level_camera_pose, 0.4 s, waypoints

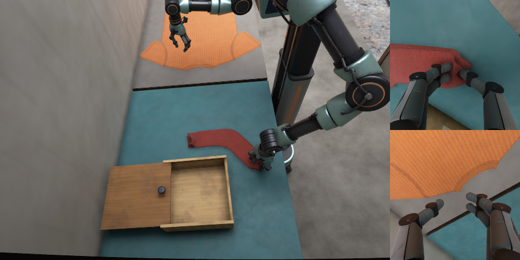R -188 861 1070, 0 100 0, 84 0 -54, 42, tips 0 -30 146, 12 29 147, -12 29 147. L 148 994 427, -8 99 10, 59 13 -80, 16, tips 0 18 145, 12 -15 147, -12 -16 147. Base. Camera 1013, -11 85 52, 99 13 0
R453715517500600500584500446042t500500500i500500500m500500500 L537748357492599510559513420016t500500500i500500500m500500500 B500500500

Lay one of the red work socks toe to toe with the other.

Rm500499500 L536749358491599512559515421002t500493500i500508500m500508500
